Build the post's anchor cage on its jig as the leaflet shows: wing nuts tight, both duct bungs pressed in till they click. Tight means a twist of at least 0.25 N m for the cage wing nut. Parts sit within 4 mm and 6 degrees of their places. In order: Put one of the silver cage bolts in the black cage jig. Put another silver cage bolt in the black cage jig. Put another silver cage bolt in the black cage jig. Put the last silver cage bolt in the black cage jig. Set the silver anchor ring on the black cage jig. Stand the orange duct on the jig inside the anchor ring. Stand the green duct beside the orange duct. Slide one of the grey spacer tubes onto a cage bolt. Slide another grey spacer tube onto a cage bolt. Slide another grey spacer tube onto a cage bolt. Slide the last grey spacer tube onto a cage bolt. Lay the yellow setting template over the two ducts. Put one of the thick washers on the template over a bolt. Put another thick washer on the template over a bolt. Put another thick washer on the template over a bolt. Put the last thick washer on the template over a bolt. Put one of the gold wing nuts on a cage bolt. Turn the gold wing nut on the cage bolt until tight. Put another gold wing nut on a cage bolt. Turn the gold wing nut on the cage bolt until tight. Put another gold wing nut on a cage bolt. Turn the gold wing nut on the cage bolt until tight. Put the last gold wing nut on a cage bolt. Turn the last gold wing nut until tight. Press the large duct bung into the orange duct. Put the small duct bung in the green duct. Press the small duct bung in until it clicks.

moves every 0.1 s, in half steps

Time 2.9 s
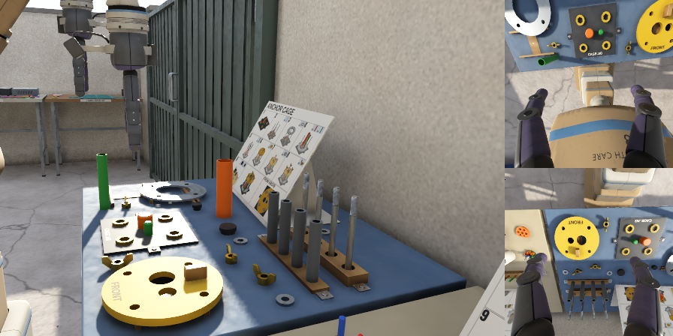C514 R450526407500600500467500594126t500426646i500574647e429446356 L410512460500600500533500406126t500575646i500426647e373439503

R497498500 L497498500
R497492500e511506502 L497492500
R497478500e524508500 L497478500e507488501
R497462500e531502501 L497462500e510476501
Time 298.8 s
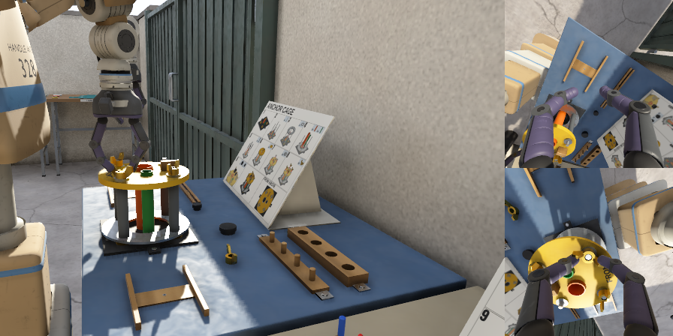C514 R432549446500600500400500499028t500477646i500521646e462455409 L410537532500600500558500581032t500525646i500476647e367447559

R500498497500508500500
hold
hold
R500498497500518500500
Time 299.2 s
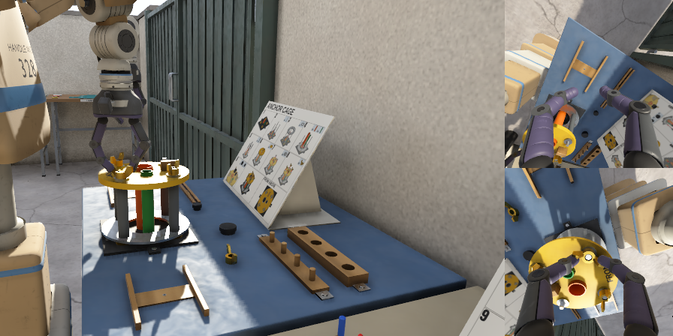C514 R432549446500600500400500500028t500477646i500521646e462455409 L410537532500600500558500581032t500525646i500476647e367447559

R500498497500532500500
R497498497500526500500
hold
hold
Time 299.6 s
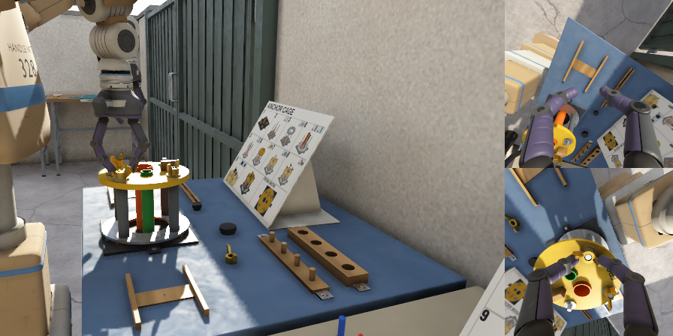C514 R432549446500600500401500512028t500476646i500521646e462455409 L410537532500600500558500581032t500525646i500476647e367447559

R500498497500518500500
R500498497500530500500
R500498497501526499500
hold
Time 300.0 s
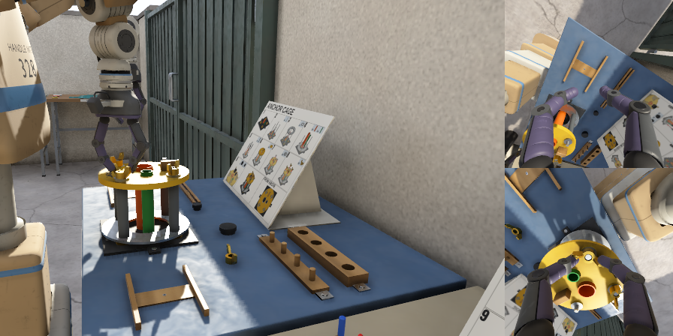C514 R432549446500600500403500524028t500476646i500522646e462456409 L410537532500600500558500581032t500525646i500476647e367447559

hold
R500498497500476500500e499494499
R500498497500452500500
R497498497500464500500
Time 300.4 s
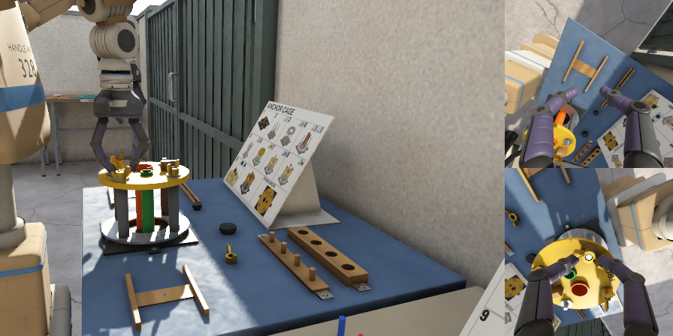C514 R432549446500600500400500502029t500476646i500522647e462455409 L410537532500600500558500581032t500525646i500476647e367447559

R497498497500488500500
Ri500502500
R500498497
R500494497t500497500i500503500
R498474496
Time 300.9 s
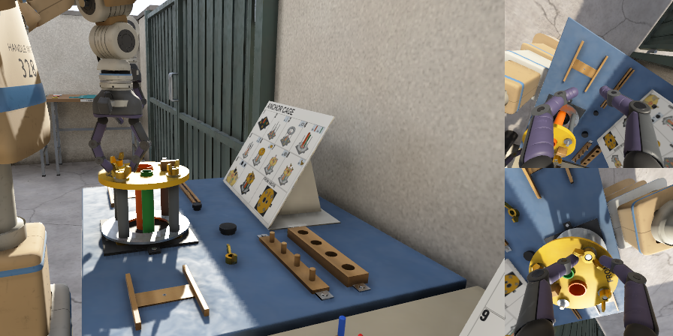C514 R432549446500600500400500500032t500475646i500524647e461454409 L410537532500600500558500581032t500525646i500476647e367447559

R500452494500502500500
R504446490499514501500
R513450482494530500500
R530472466490546502500
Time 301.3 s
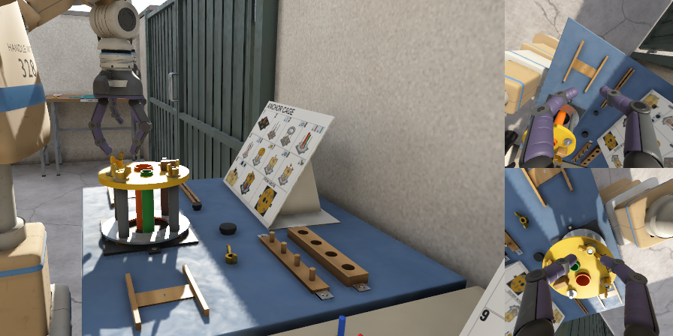C514 R434539445500600498401500511036t500473646i500526647e461448404 L410537532500600500558500581032t500525646i500476647e367447559

R545496455489560504500e523502459
R558516450488576505500e526506456
R562528454486584507500e527516457
R564534461486590509500e533534457
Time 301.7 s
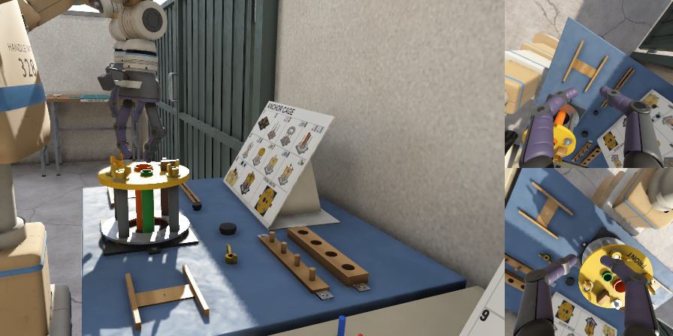C514 R445541435493599491420500560036t500473646i500526647e467450394 L410537532500600500558500581032t500525646i500476647e367447559

R560536468489588512500e535546454
R559538472491590513500e537552450
R558540477494590516500e532554446
R558540479497590516500
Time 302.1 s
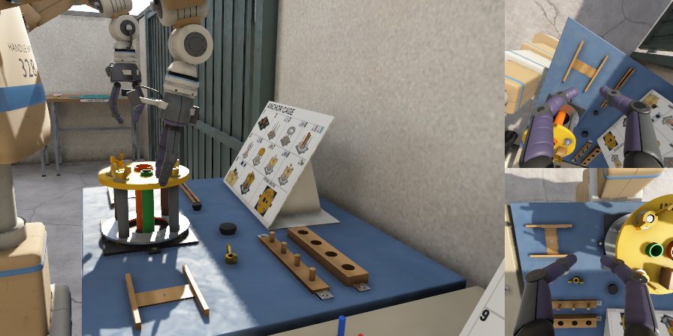C514 R458550430476597494474500597036t500473646i500526647e474460383 L410537532500600500558500581032t500525646i500476647e367447559

R560542481500590516500
R559542485502588515500
R559544491504588514500
R561548495508588512500
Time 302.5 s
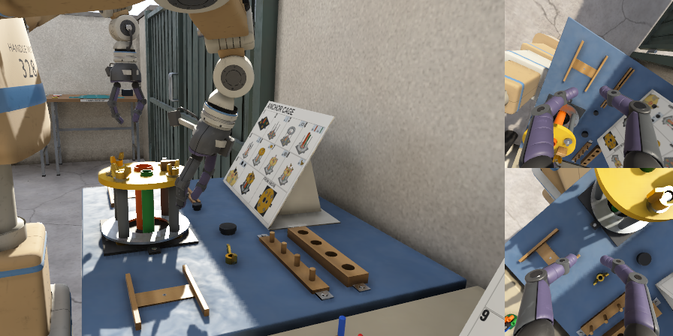C514 R471559428466593514541501591036t500473646i500526647e478473369 L410537532500600500558500581032t500525646i500476647e367447559

R559550499511588512500
R561552503512586511500
R560556508513580506500
R546548509511562502500
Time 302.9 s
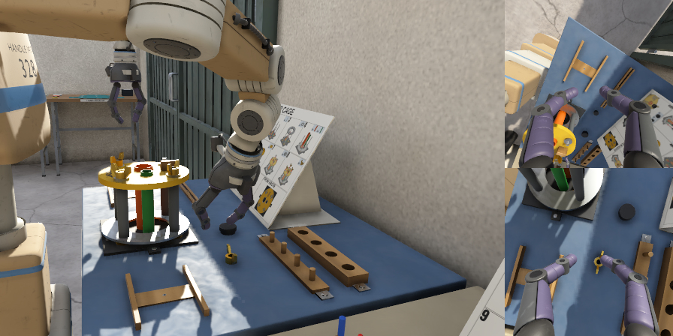C514 R485571429476589540586501550036t500473646i500526647e477487356 L410537531500600500558500581032t500525646i500476647e367447559

R526534507507540501500
R512518508506520500500
hold
R497498503501502499500
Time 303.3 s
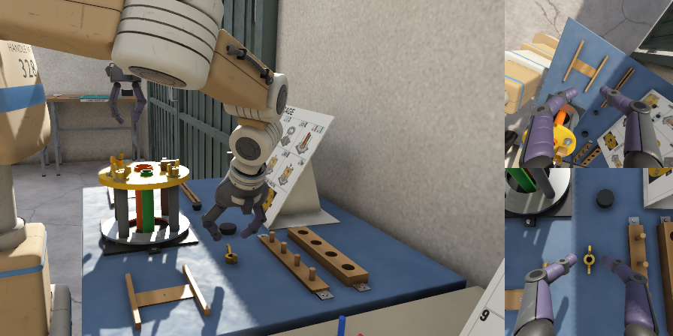C514 R489577430483587547594501533036t500473646i500526647e476493353 L410537532500600500558500581032t500525646i500476647e367447559

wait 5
R497496500
hold
hold
hold
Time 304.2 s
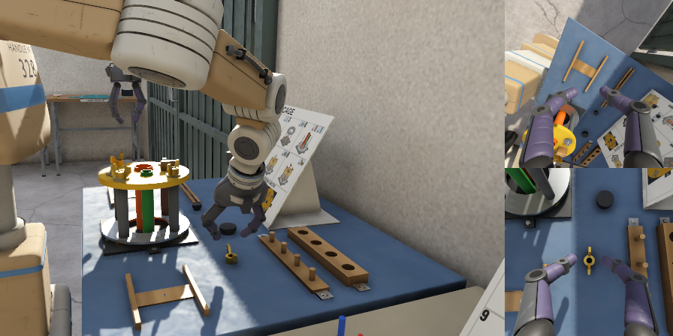C514 R489576431484587547595500533036t500473646i500526647e476493353 L410537532500600500558500581032t500525646i500476647e367447559

R499514499
R500532500
R499540499
R499540499501500499500
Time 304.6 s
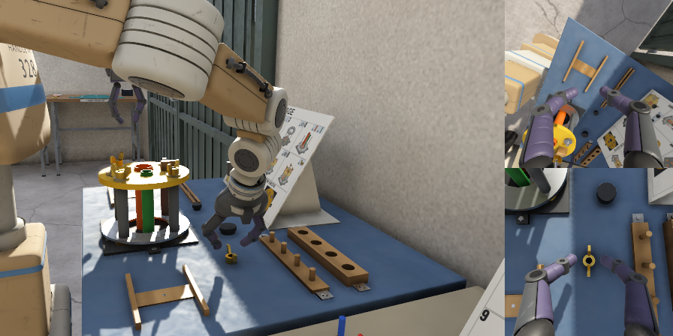C514 R489582431483587547594501533036t500473646i500526647e475496355 L410537532500600500558500581032t500525646i500476647e367447559

R499530499e501516514
R499518499e501506511
R499508499
hold
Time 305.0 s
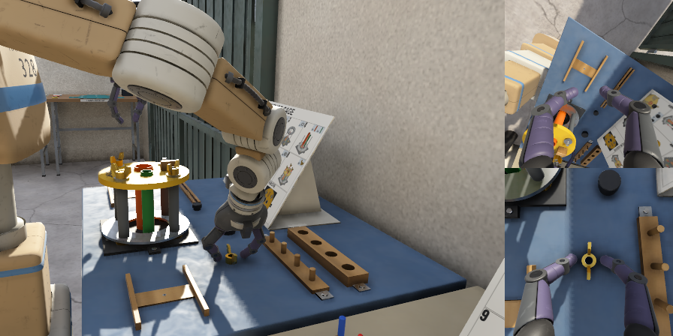C514 R489588431484587547594500533036t500473646i500526647e475498356 L410537532500600500558500581032t500525646i500476647e367447559

R497500497
hold
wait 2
Rt500505500i500495500
hold
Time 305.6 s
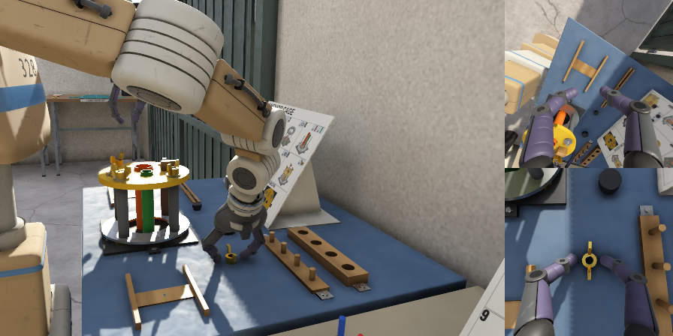C514 R489588431484587547594500533034t500474646i500525647e475498356 L410537532500600500558500581032t500525646i500476647e367447559

Ri500495500
Rt500504500i500495500
Rt500504500i500495500
Rt500504500i500495500
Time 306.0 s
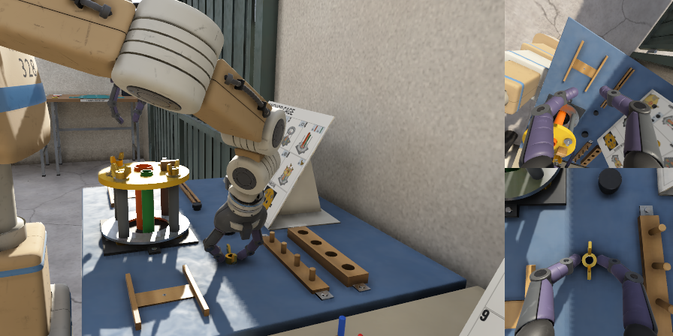C514 R489588431484587547595500533022t500480646i500519647e475498356 L410537532500600500558500581032t500525646i500476647e367447559

Rt500504500i500494500
Rt500503499i500495498
Rt500509496i500486494
Rt500514494i500478490
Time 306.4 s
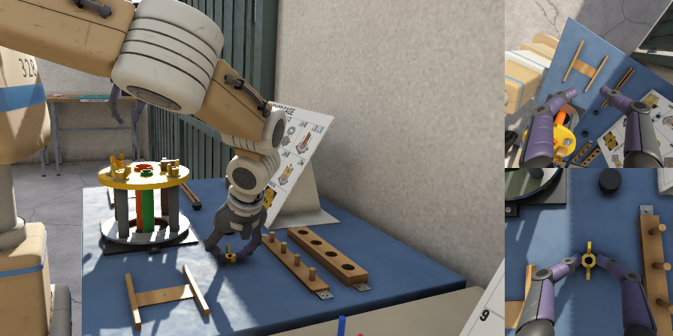C514 R489588431484587547595500533018t500482646i500517646e475498356 L410537532500600500558500581032t500525646i500476647e367447559

R499486501i500480491
R499464501t500510496i500484494
R496442510500496500500
R495426527500490500500
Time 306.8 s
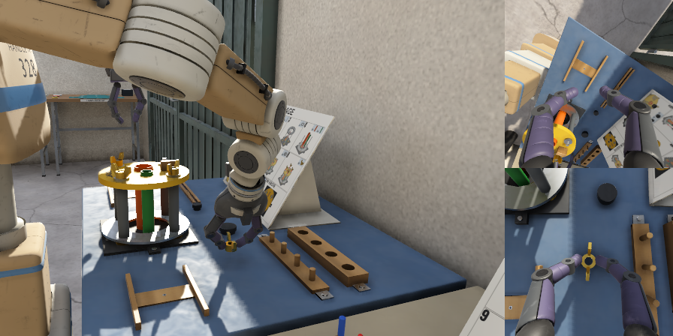C514 R489580432483587547594500535017t500482645i500516646e476495355 L410537531500600500558500581032t500525646i500476647e367447559

R488416550500486500500t500512495i500482492
R479414569500480500500t500514494i500480491 L497498500
R470414583500476500500t500515494i500478490e515450580
R461418586500474500500e508450587
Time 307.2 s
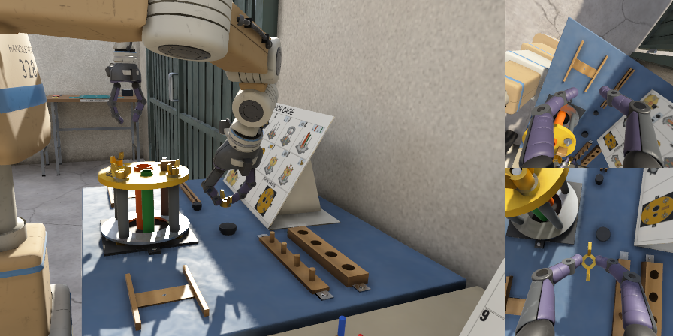C514 R484562448476587544587499549016t500483645i500516646e478486366 L410537532500600500558500581032t500525646i500476647e367447559

R451424585499474501500e503452593
R443428583499472501500
R433432582500472500500
R425436578500472500500
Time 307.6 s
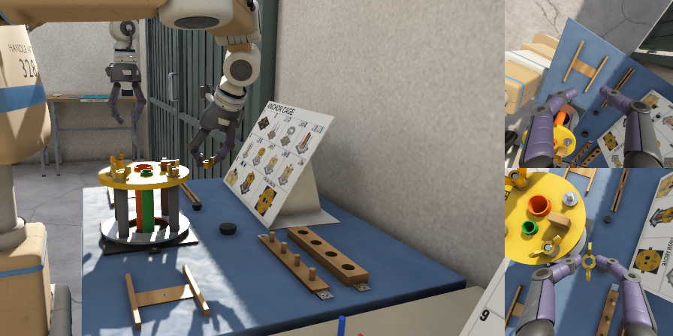C514 R471548465468587538576500565016t500483645i500516646e477476385 L410537532500600500558500581032t500525646i500476647e367447559

R416444570500474500500
R409452561501476501500
R415470548501480501500
R427490531500486500500
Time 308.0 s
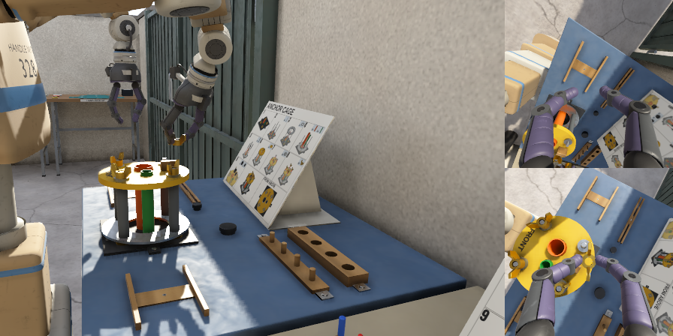C514 R453540478462587531564501577016t500483645i500516646e472471400 L410537532500600500558500581032t500525646i500476647e367447559

R445506520501490499500
R466520508501492501500e491508519
R485520502501496501500
R494510498
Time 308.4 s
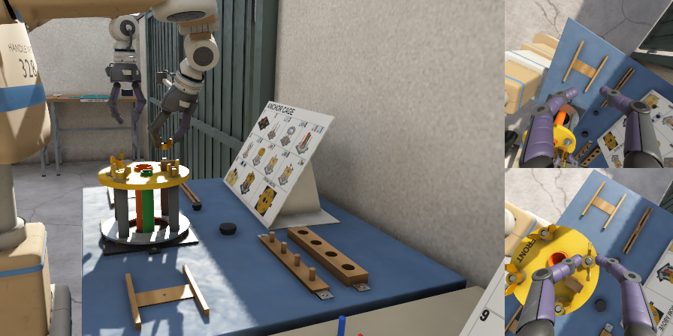C514 R447544480460587530561500579016t500483645i500516646e470472404 L410537532500600500558500581032t500525646i500476647e367447559

hold
R498498496
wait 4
R500498494
hold
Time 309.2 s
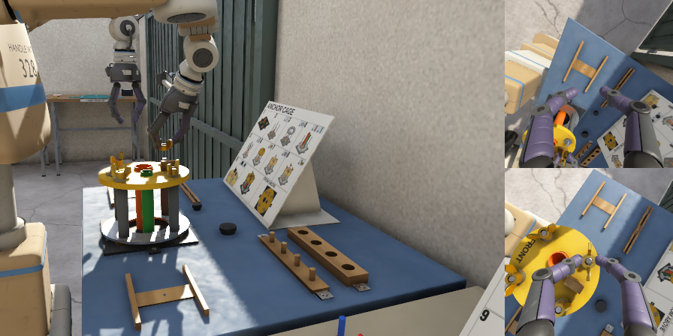C514 R447544480460587530561500579016t500483645i500516646e470473404 L410537532500600500558500581032t500525646i500476647e367447559

hold
hold
R499508499
R499518499
R497520497
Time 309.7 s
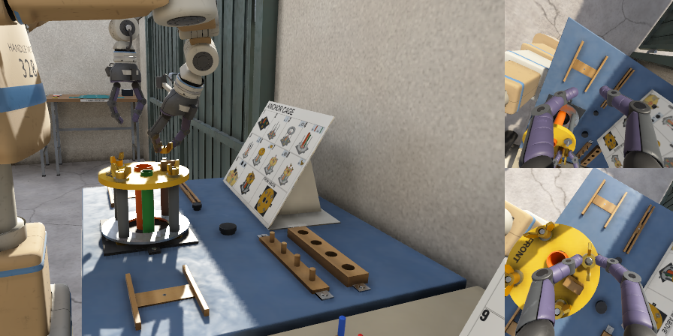C514 R447546480460587530561500579016t500483645i500516646e470474404 L410537532500600500558500581032t500525646i500476647e367447559

R497518497
R498516496
R500512497
R498506496
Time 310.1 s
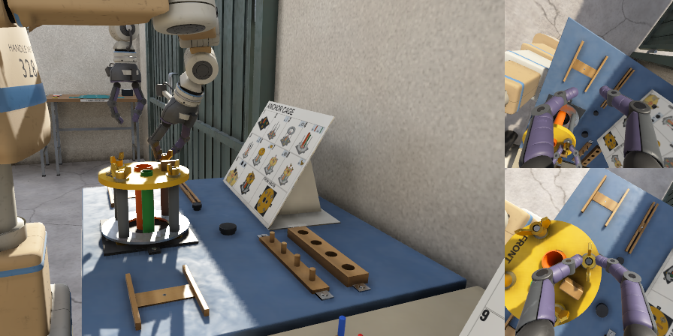C514 R447550480460587530561500579016t500483645i500516646e470477404 L410537532500600500558500581032t500525646i500476647e367447559

hold
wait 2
R498498496t500507497i500489496
R498496496t500501500i500499500
Rt500498500i500502500
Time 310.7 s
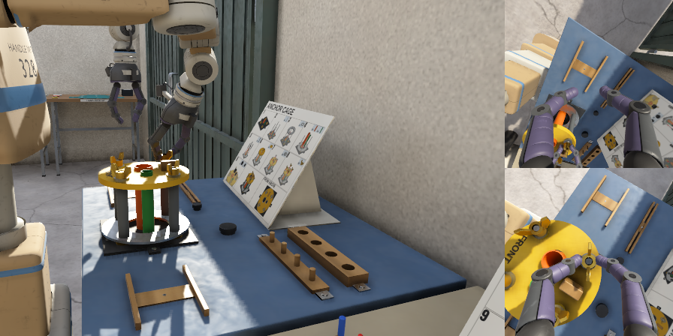C514 R447550480460587530561500579019t500482645i500518646e470477404 L410537532500600500558500581032t500525646i500476647e367447559

Rt500496500i500504500
Rt500492500i500507500
Ri500508500
Ri500506500
